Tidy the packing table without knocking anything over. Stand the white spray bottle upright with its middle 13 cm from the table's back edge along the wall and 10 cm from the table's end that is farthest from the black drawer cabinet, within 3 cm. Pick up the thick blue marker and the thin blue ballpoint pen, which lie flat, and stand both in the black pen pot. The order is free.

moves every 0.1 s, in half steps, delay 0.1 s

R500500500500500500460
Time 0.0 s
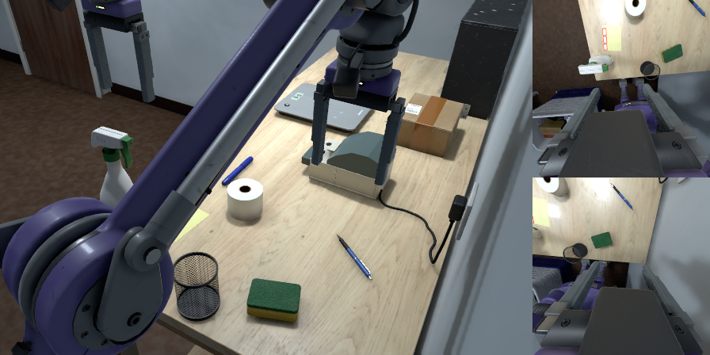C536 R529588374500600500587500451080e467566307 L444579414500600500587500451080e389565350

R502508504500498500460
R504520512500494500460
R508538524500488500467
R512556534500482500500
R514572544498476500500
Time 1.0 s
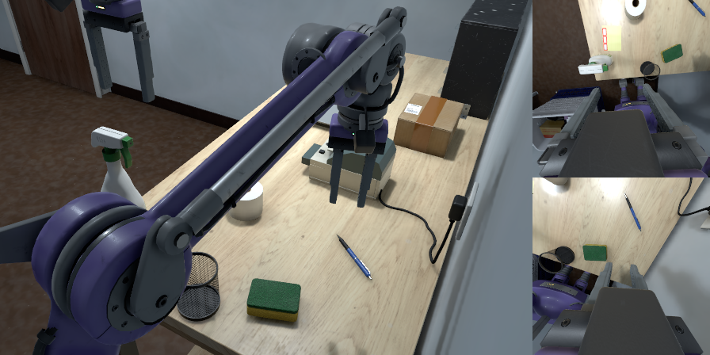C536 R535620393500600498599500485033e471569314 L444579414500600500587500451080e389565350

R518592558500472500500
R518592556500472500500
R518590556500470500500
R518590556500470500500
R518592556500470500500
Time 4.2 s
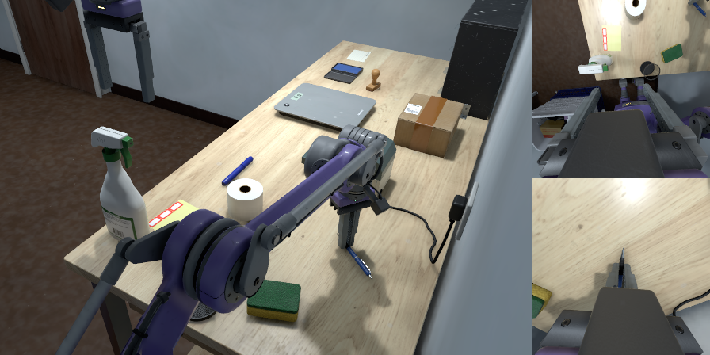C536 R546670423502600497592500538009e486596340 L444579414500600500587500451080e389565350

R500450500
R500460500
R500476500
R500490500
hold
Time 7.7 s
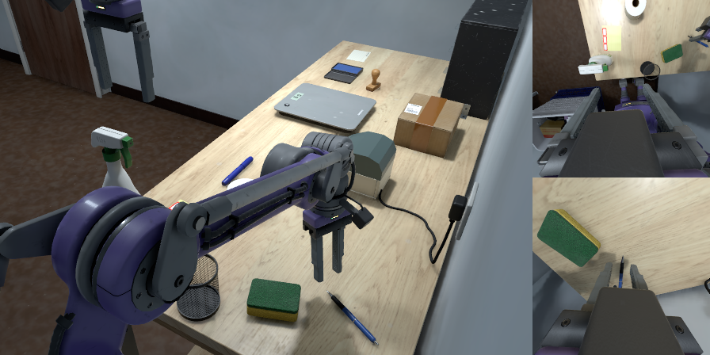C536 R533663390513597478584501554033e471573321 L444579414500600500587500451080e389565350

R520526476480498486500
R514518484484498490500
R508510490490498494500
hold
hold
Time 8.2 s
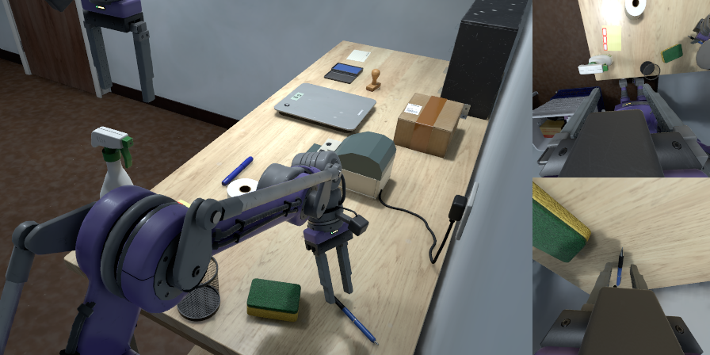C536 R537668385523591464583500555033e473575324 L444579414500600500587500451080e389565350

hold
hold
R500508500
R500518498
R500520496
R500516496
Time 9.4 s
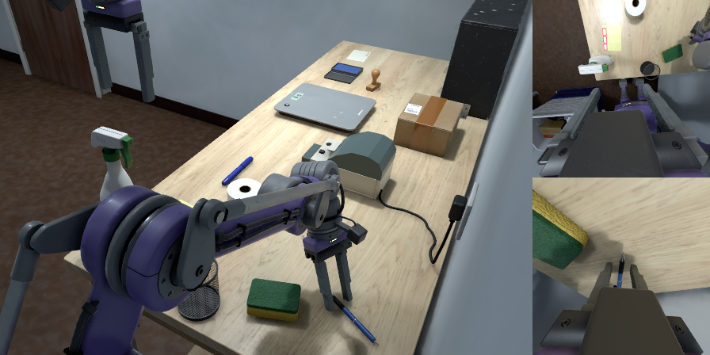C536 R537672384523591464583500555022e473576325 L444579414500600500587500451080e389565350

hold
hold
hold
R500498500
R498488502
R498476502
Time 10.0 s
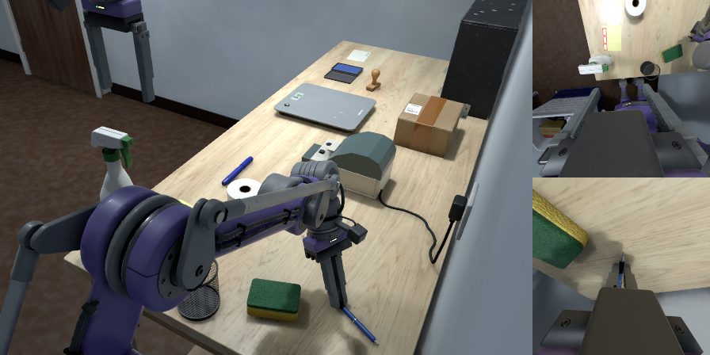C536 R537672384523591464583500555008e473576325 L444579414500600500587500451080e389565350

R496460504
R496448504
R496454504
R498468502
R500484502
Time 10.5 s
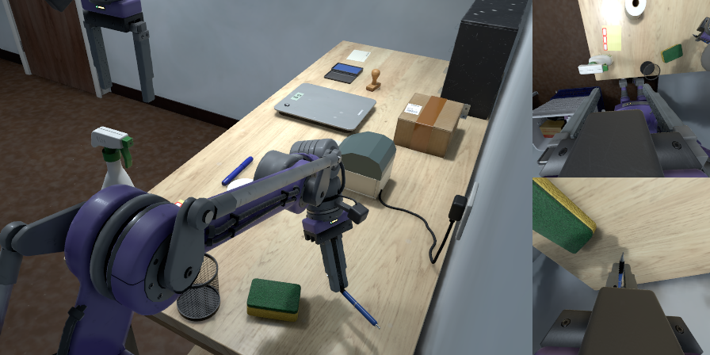C536 R536661385523591465583500555008e471573322 L444579414500600500587500451080e389565350

hold
hold
hold
R492490500504500502500
R482478500510500504500
R468462502516500510500
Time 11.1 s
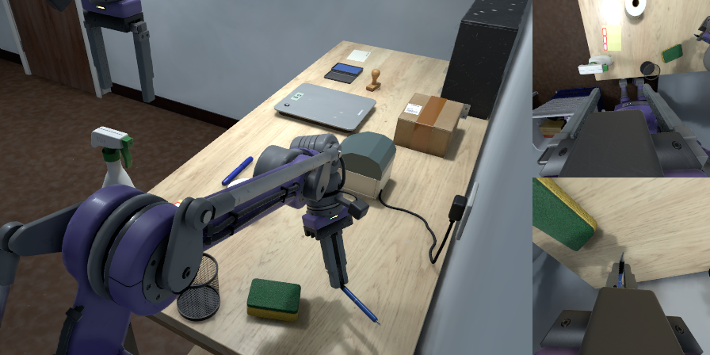C536 R535659386522592466583500555008e470572320 L445579414500600500587500451080e389565350

R456448502522502514500
R446438502528502516500
R438434504530500518500
R436434504532500520500
R436438504532502522500
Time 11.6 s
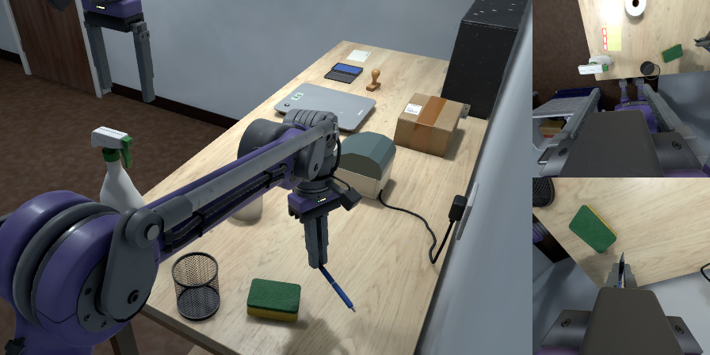C536 R521643387509599488584499554008e461563305 L444579414500600500587500451080e389565350

R436442504532502522500
R436446504532500520500
R436450504532500520500
R436456504532502520500
R436460504530502520500
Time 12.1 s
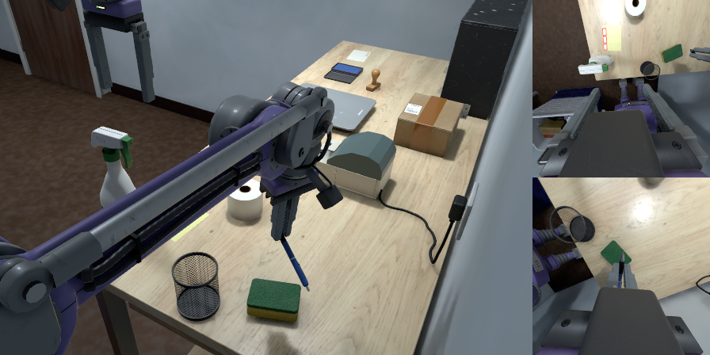C536 R504628388490598519585498553008e451560289 L444579414500600500587500451080e389565350

R436466504530500520500
R438470504532500520500
R438474504532500522500
R436478504532500522500
R436482504532502520500
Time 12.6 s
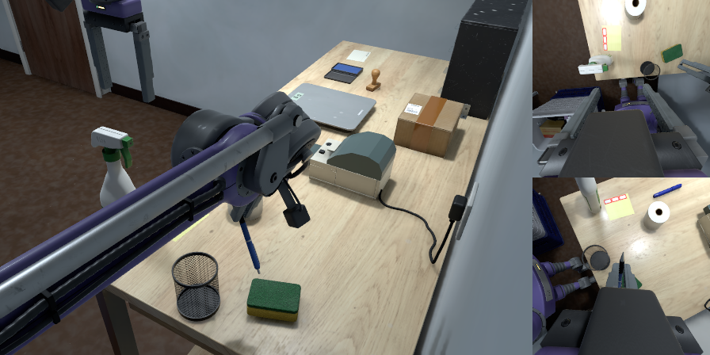C536 R487620389473585546585499552008e441560276 L444579414500600500587500451080e389565350

R438486502532502520500
R438490502532500520500
R446494502528500518500
R452498500524500516500
R464500500518500512500
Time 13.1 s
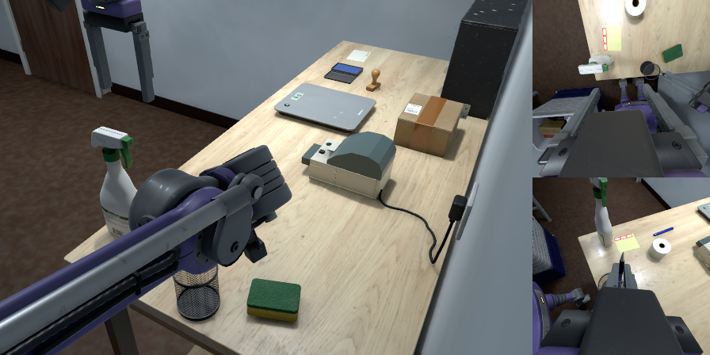C536 R471617390461563567586499551008e433562265 L444579414500600500587500451080e389565350

R478500500512500508500
R490500500
hold
hold
hold
R500512500
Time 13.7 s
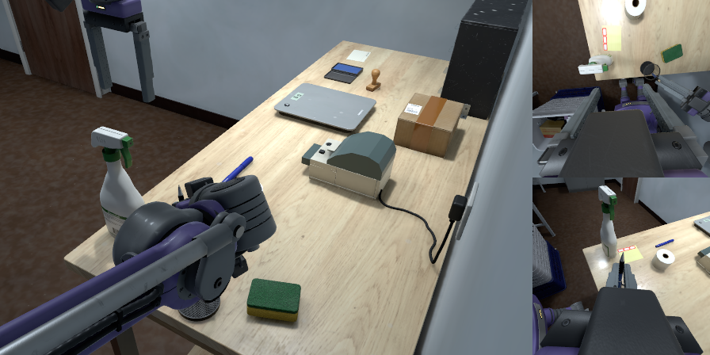C536 R467617390458556571586500551008e431563263 L444579414500600500587500451080e389565350

R498528502
R500550502
R500566500
R500578500500500500500
R500580500
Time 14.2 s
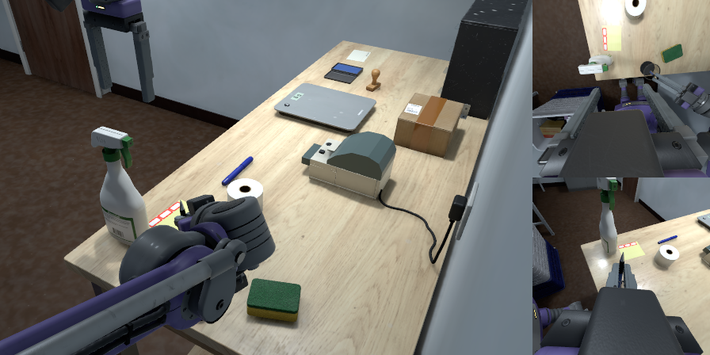C536 R467629390458556572586500551008e435561267 L444579414500600500587500451080e389565350

R502572500
R502560500
R500544500
R498528498
R500512498
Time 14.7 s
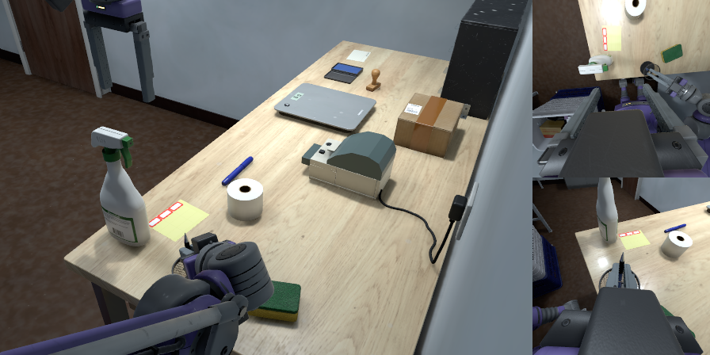C536 R467645390458556572586500551008e440560275 L445579414500600500587500451080e389565350

hold
R500500500
hold
R500500500500500500522 L500500500500500500474
L498502502500504498500
L496506504502510496500
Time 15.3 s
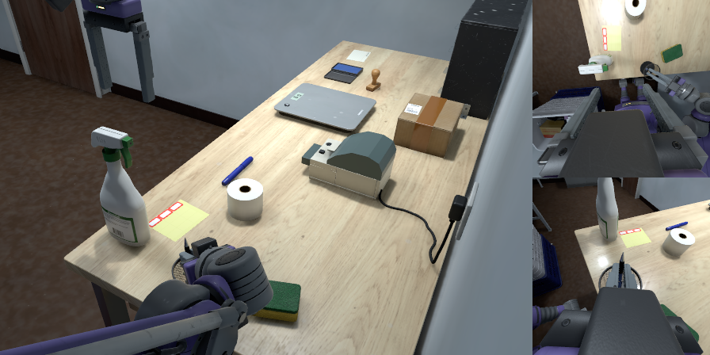C536 R467646390458556572586500551015e440560275 L444579414500600500587500451080e389565350

L492510508502518494500
L488514512502526490500
L484516514504532488500
R500498500 L484518514504534488500
R504490494 L484518514504536488500
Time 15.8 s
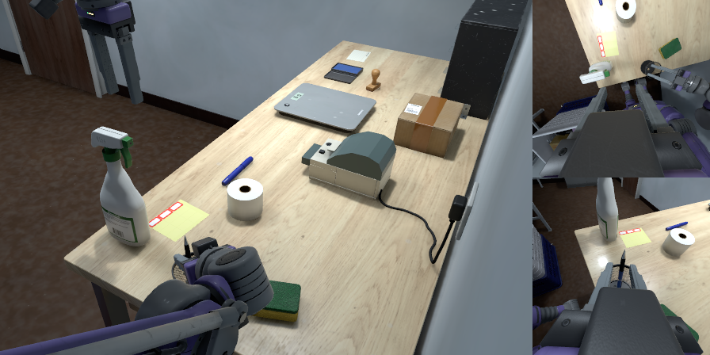C536 R467646390458556572586500551030e440560275 L442583417508600501574495433054e382562343

R508478484 L484518516504536486500
R508458470 L484518516504536486500
R506442460 L484520514504536488500
R492438454 L484518514504536488500
R478442456 L484518514504536486500
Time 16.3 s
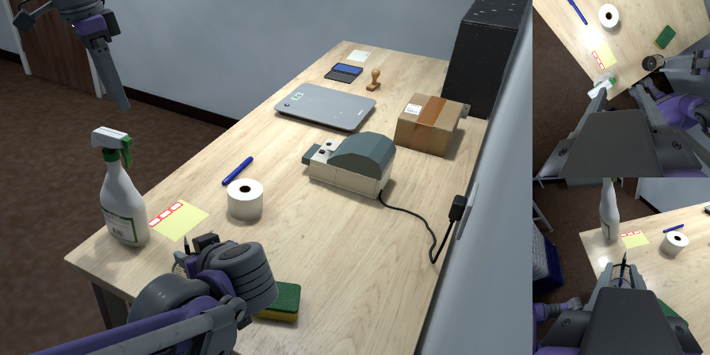C536 R468636383458556571586500551030e429563265 L437588421521598500546490412054e378561339

R476456468 L484518514504536486500
R482472480 L482518514504536488500
R492486490 L484520514504536488500
R498496498 L484520514504536488500
L484518514504536486500
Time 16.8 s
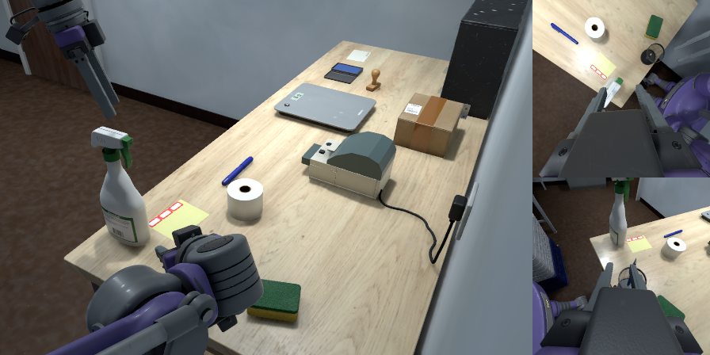C536 R464627376458556572586500551030e422567257 L433593425532595494513489401054e377560337

L484518514504536486500
L482518512506536488500
L482518512506536488500
L484518512504536486500
L482518514502536488500
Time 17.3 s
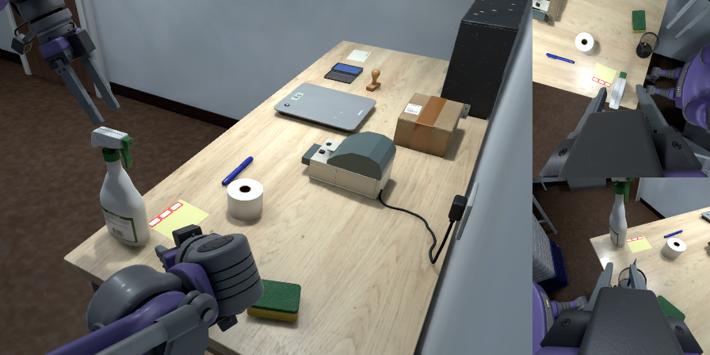C536 R464627376458556572586500551030e422567257 L428598428540590486479494403054e377561341

L484516512504534490500
L486514510504528490500
L488512506502520492500
L492508504500514494500
L498504502500508498500
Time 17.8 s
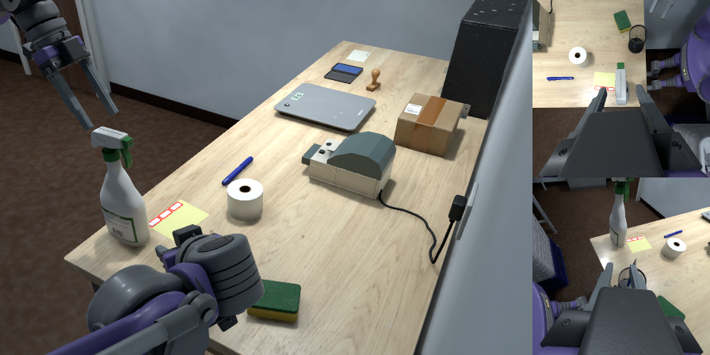C536 R464627376458556572586500551030e422567257 L425602431544587477455499411054e378562345

hold
hold
hold
hold
L504510498
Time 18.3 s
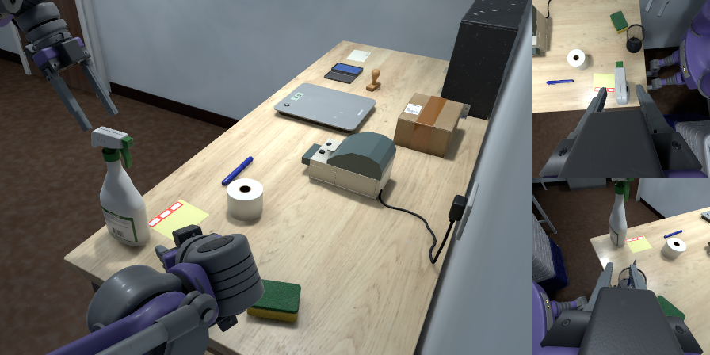C536 R464627376458556572586500551030e422567257 L425602431544587476452500412054e378562346

L508522496
L514536494500502500500
L516544492
L514540494
L508528496
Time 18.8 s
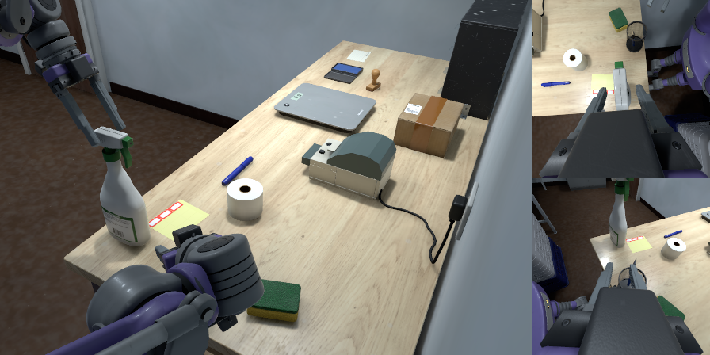C536 R464627376458556572586500551030e422567257 L428611429544587475451500413054e378562344

L504514498500502500500
hold
hold
L500500500500500500465
hold
hold
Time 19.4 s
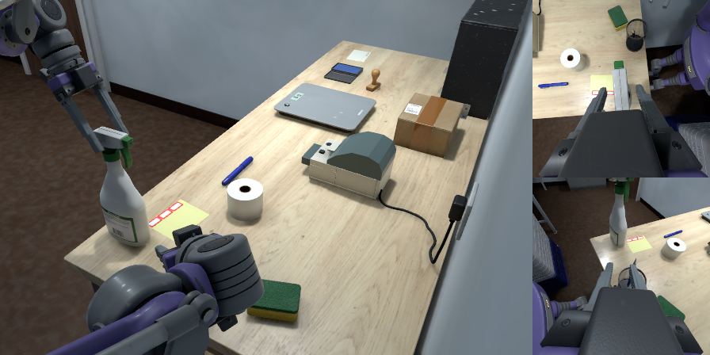C536 R464627376458556572586500551030e422567257 L428613429543587475451500413053e378562344

hold
hold
hold
L500498500
L500490500500500500493
L500482500
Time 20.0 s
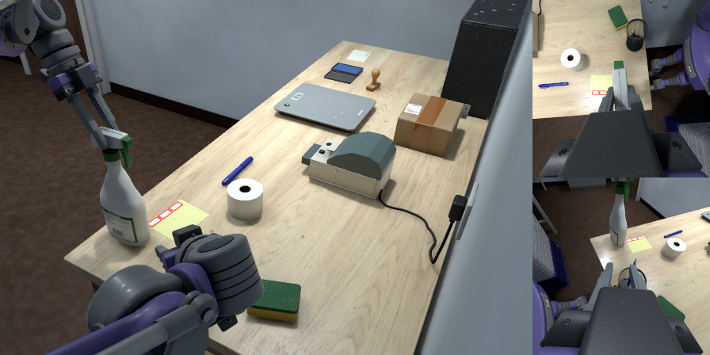C536 R464627376458556572586500551030e422567257 L428613429543587475451500413024e378562344

L500468498
L500458498
L498458500
L498470500
L500484500
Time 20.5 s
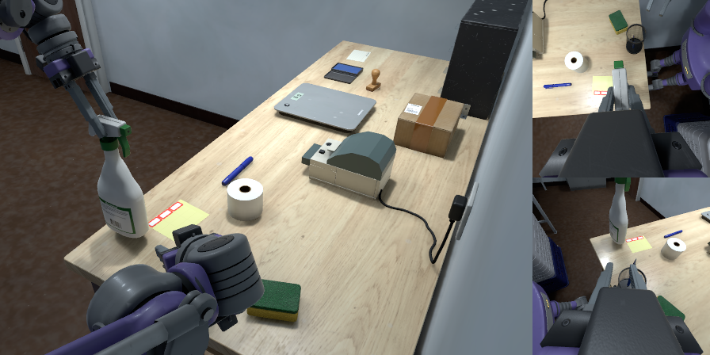C536 R464627376458556572586500551030e422567257 L428605429543587475451500413024e378562345

L500492500
hold
hold
L510492496
L524490490
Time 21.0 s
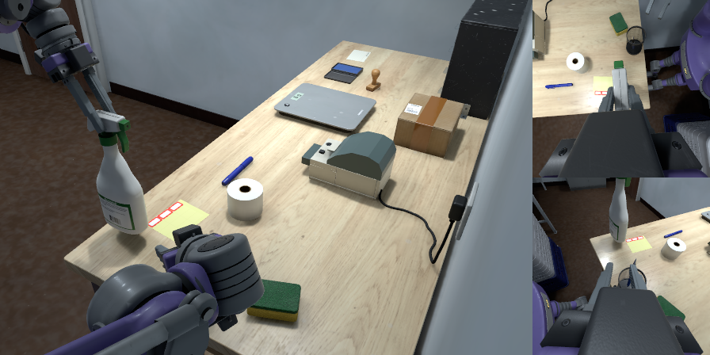C536 R464627377458556572586500551030e422567257 L429604429543587475451500413024e378562345

L544484482
L558480478
L574476470
L584476466
L590476462
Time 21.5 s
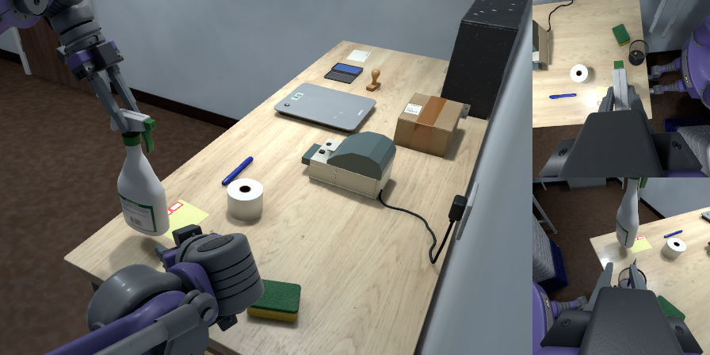C536 R464627377458556571586500551030e422567257 L446600422543587475451500413024e380562344

L590476462
L590476460
L588478460
L588482458
L588484456
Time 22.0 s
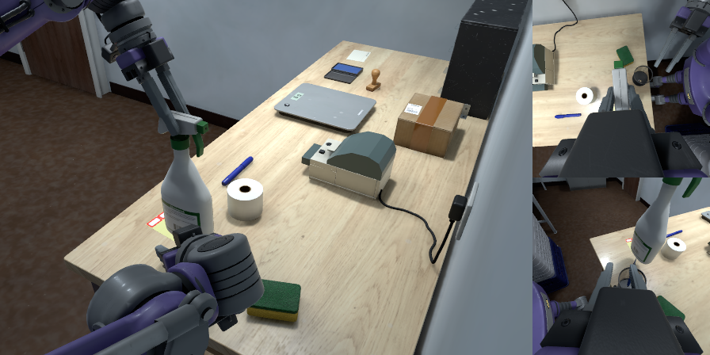C536 R464627376458556572586500551030e422567257 L470595412543587475451500413024e385563347

L588486452
L586488450
L584492448
L584494448
L582500444
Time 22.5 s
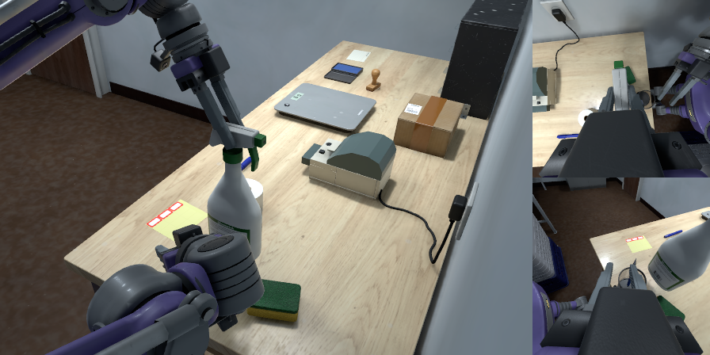C536 R464627376458556572586500551030e422567257 L494593398543587475451500413024e393566349

L580504442
L576508438500500498500
L574512436
L570516434
L570516432
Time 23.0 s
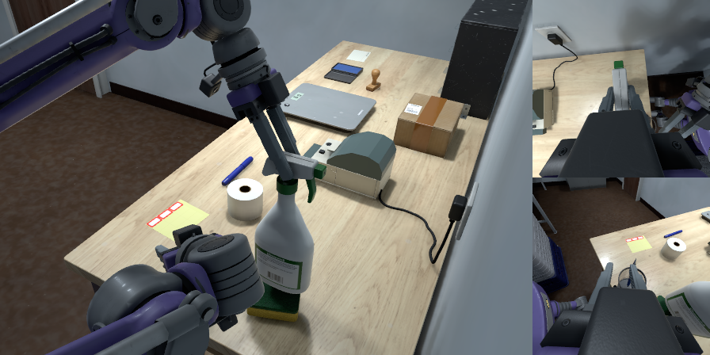C536 R464627376458556572586500551030e422567257 L515597381544587476451500413024e401568348

L570518432
L568520434
L556530446
L542538458
L524540476
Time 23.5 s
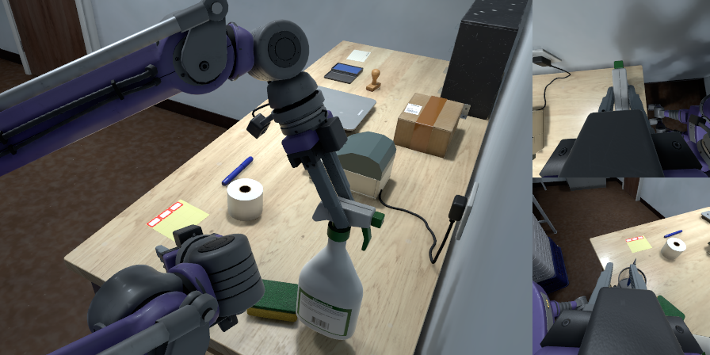C536 R464627376458556572586500551030e422567257 L532606365544586475451500413024e409571346

L510536490
L500526500
L498514500
L498504500
hold
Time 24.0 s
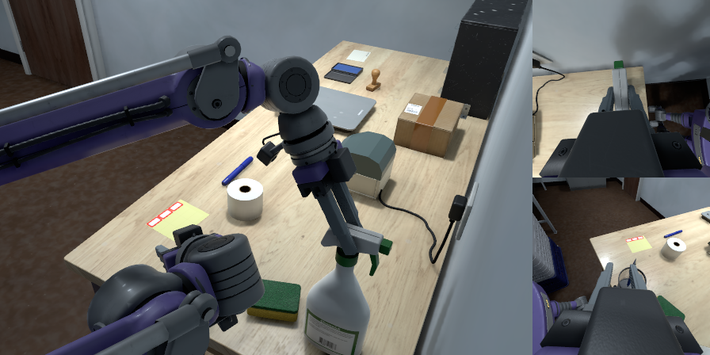C536 R464627376458556572586500551030e422567257 L533613364544587476451500413024e409571345

hold
L498500500500500500531
hold
hold
hold
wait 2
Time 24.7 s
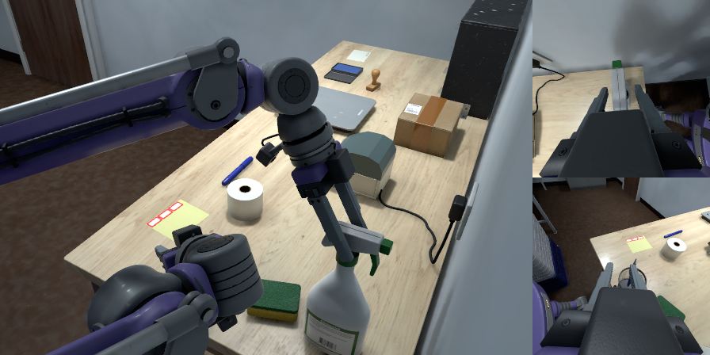C536 R464627376458556572586500551030e422567257 L533613364544586476451500413055e409571345

L498492502
L494478504
L486460510500498500500
L476444520500496500500
L462450538500486498500
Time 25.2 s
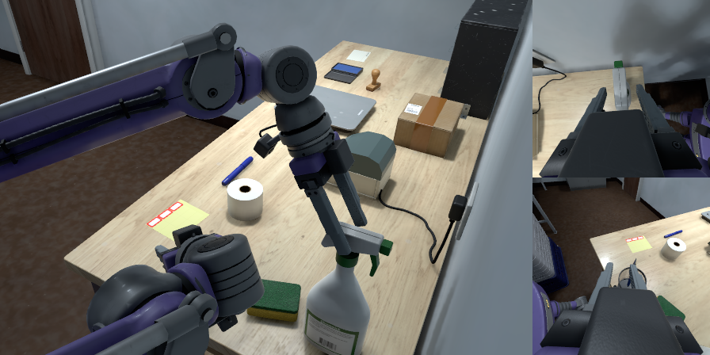C536 R464627376458556572586500551030e422567257 L531607365544587476452500413055e408571346

L448478564502474494500
L440504580502466492500
L438518584502464492500
R504498494 L440524584502462494483
R512496480 L440526586502462494500
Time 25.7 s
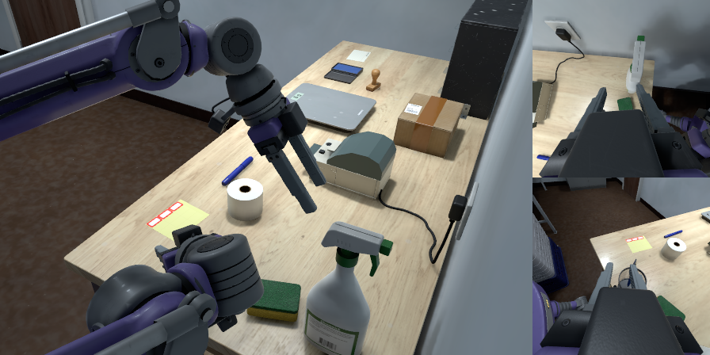C536 R464627376458556572586500551030e421567257 L517605384553584490476503403055e391564343

R520496468 L440528586502462494500
R526494458 L442530588504462494500
R528494452 L446534590504462494500
R530494450 L450538590502462494500
R528494456 L452542592502462494500
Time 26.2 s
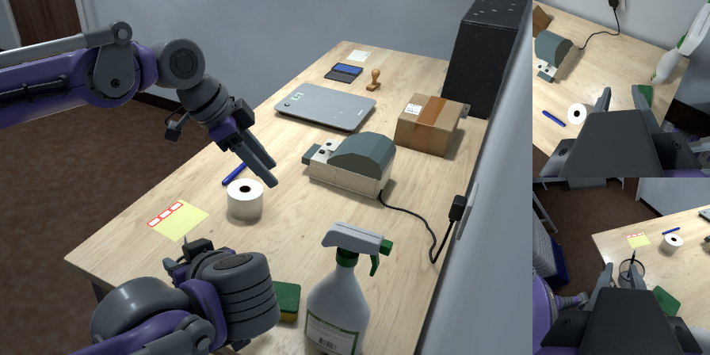C536 R470626366458556572586500551030e412569264 L501613408558580512512506401038e381561339

R522494464 L455546594502462494500
R514498476 L457550594502462494500
R506500490 L461554594504464494500
L464556594504464494500
L468558592502464494500
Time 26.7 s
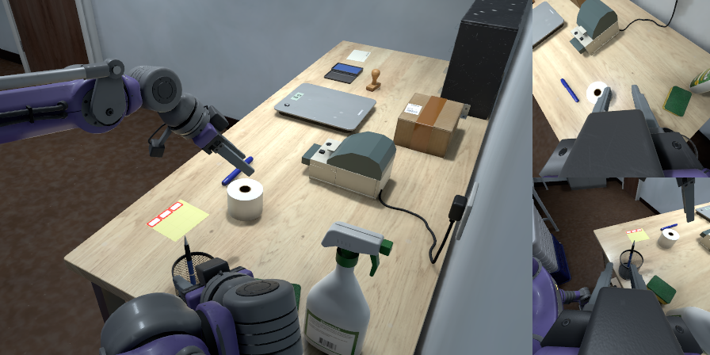C536 R474625359458556572586500551030e409569268 L490626433556576533545505411038e382562341

L470562592502466494500
L472564592502466494500
L474564590502466494500
L476564590502466494500
L474566590502466494500
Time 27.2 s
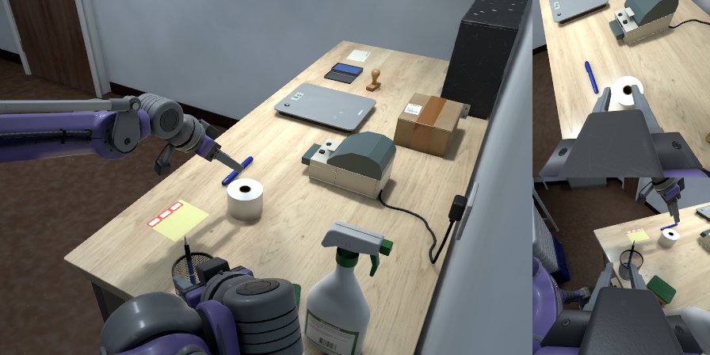C536 R474625359458556572586500551030e409569268 L482643458547572551571503430038e390566353

L474566590502468496500
L478566582502470496500
L486564566502476496500
L494558546502486498500
L498544528500494500500
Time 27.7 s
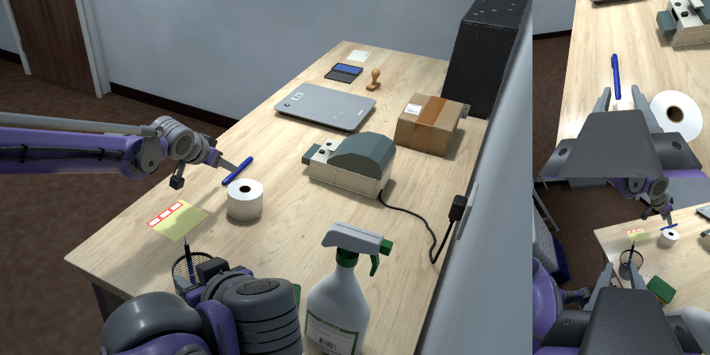C536 R474625359458556572586500551030e409569268 L477661479536569563587500450038e399575366

L502528512
L502512504
L502502500500500500500
hold
hold
hold
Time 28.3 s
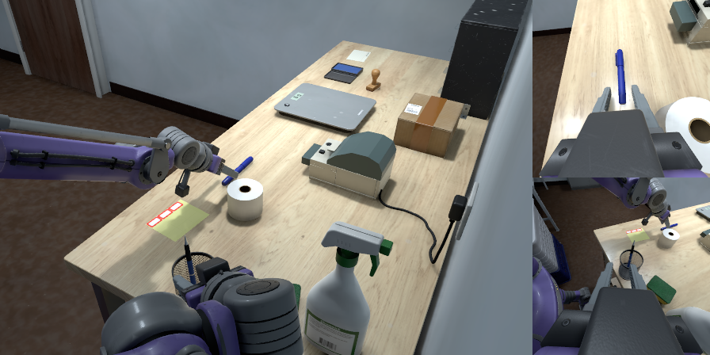C536 R474625359458556572586500551030e409569268 L477666482535569563588500452038e401578368

L502510502
L504522504
L504524506
L504520506500502500500
L502512504
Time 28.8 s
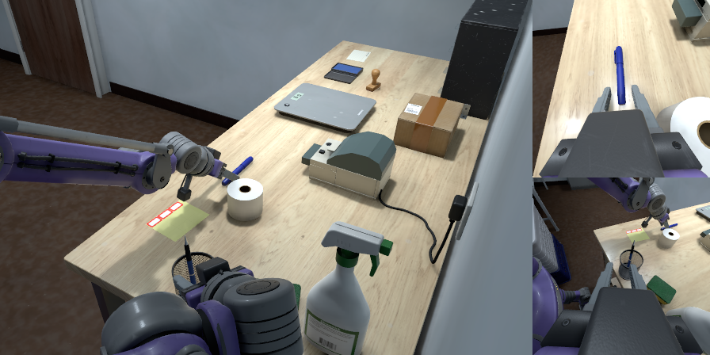C536 R474625359458556572586500551030e409569268 L478670482535569563587500452038e402579370

hold
hold
L500500498500500500462
hold
L500500500
hold
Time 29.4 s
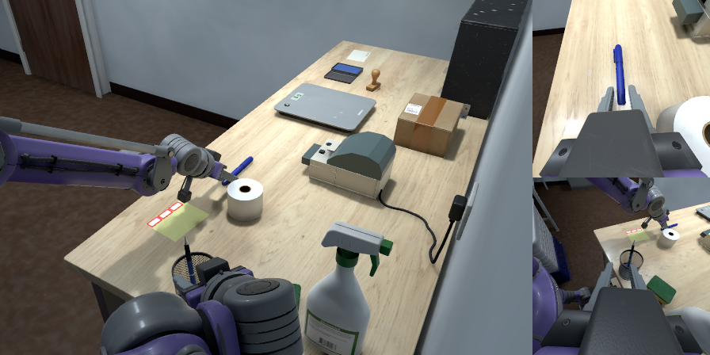C536 R474625359458556572586500551030e409569268 L478671483535569563587500451015e402580371

hold
hold
hold
L498490498
L498476496
L496458492
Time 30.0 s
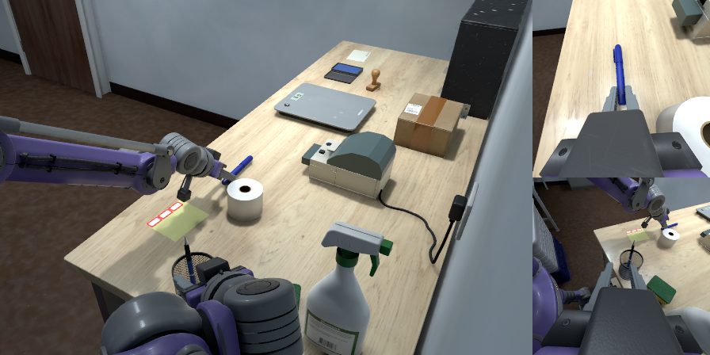C536 R474625359458556572586500551030e409569268 L478669482535569563587500451014e402579370

L496450490
L494456490
L496468494
L498482498
hold
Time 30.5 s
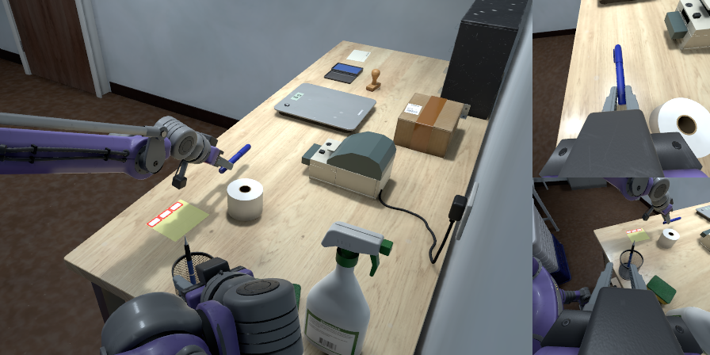C536 R474625359458556572586500551030e409569268 L477659480535569563587500451014e398575365

hold
hold
L502492490496498502500
L504480476490498502500
L506466458484496504500
L506454444478494504500
